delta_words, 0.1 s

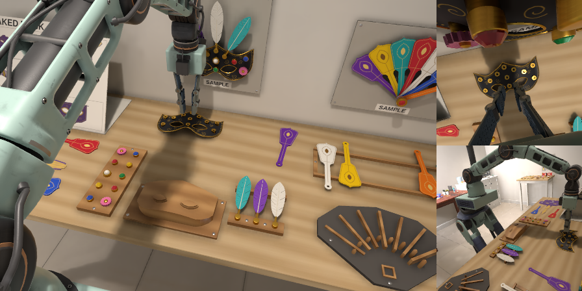R -74 532 755, 0 100 -2, 99 0 -16, 22. Camera 615, 2 67 74, 100 -3 0

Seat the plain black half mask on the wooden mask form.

R right 1 down 10 away 15 tipaway 1
